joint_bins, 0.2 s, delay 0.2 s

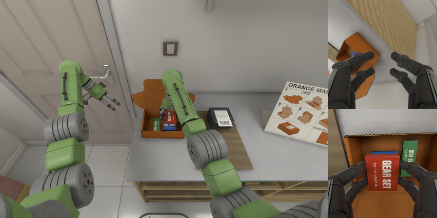R joints -17 22 62 20 49 -133 -23, 596 -39 964, -1 -1 -100, 2 100 -1, 54, tips 19 -34 147, 18 36 146, -18 36 146, -18 -34 146. L joints 20 43 40 18 85 -142 -92, 641 275 1010, 0 -50 -86, 71 61 -36, 30, tips 19 23 146, 18 -23 147, -18 -24 147, -18 23 147. Torso joints 725. Base. Head 0 48. Camera 115 2 1570, 67 0 -75, 0 -100 0

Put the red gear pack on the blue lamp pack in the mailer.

128 128 127 128 128 128 128 79 128 128 128 128 128 128 128 128 128 128 128 128 128 129 127 128 128 128 128 61 128 128 128 128 128 128 128 128 128 128 128 128 128 128 128 128 128 128
